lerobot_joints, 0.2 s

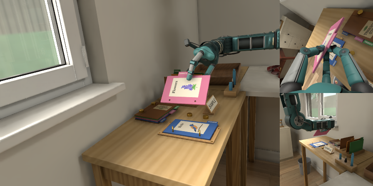R joints -11 0 89 90 -69 76, 434 270 172, 28 72 -63, 5 -67 -74, 1, tips 0 -12 152, 6 3 152, -6 3 151. Torso joints 811. Base. Camera 104 997 374, 60 -75 -28, -80 -59 -12
{"j1.pos": -10.8, "j2.pos": 0.3, "j3.pos": 88.9, "j4.pos": 89.8, "j5.pos": -68.7, "j6.pos": 76.3, "grip.pos": 1, "thumb_x.pos": 0.0, "thumb_y.pos": -12.5, "thumb_z.pos": 152.4, "index_x.pos": 5.9, "index_y.pos": 3.4, "index_z.pos": 151.5, "middle_x.pos": -5.9, "middle_y.pos": 3.4, "middle_z.pos": 150.8, "t1.pos": 811.3, "forward.pos": 0.0, "left.pos": 0.0, "turn_left.pos": 0.0}

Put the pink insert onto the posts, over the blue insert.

{"j1.pos": -14.5, "j2.pos": -0.6, "j3.pos": 79.2, "j4.pos": 103.0, "j5.pos": -67.1, "j6.pos": 63.1, "grip.pos": 12, "thumb_x.pos": 0.0, "thumb_y.pos": 12.5, "thumb_z.pos": 136.4, "index_x.pos": -14.1, "index_y.pos": -14.6, "index_z.pos": 133.5, "middle_x.pos": 15.1, "middle_y.pos": -14.6, "middle_z.pos": 131.8, "t1.pos": 811.3, "forward.pos": 0.0, "left.pos": 0.0, "turn_left.pos": 0.0}
